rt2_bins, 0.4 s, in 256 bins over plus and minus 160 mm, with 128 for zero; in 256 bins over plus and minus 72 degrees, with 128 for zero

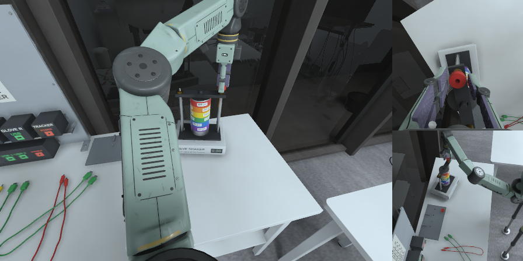R 788 -234 1060, 0 0 -100, -90 43 0, 37. Base. Head -12 42. Camera 238 -17 1355, 73 -15 -67, -21 -98 0

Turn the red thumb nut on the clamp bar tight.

0 128 127 128 128 128 196 176 128 128 128 128 128
